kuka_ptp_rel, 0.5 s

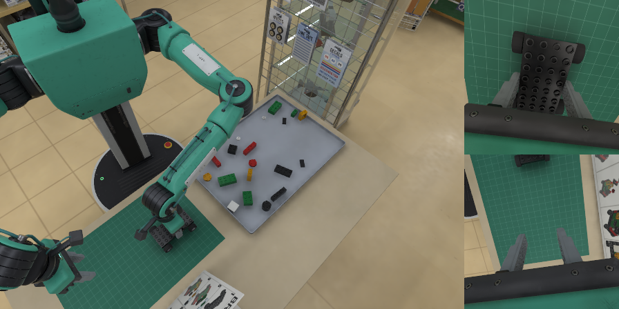R joints 110 47 -109 87 -63 79 117, 645 -263 212, -3 26 -96, 99 16 1, 46. L joints 87 11 -99 82 88 -80 -10, 607 -32 44, 0 0 -100, -99 -16 0, 63. Torso joints 564. Base. Camera 977 -63 963, -45 32 -84, 56 83 1

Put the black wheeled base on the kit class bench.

R: PTP_REL {A1 -0.03, A2 0.02, A3 0.00, A4 -0.05, A5 0.01, A6 0.00, A7 -0.08}
L: PTP_REL {A1 -0.76, A2 -0.24, A3 -0.30, A4 -0.49, A5 -0.61, A6 0.52, A7 -0.11}
L: GRIP(53.2)
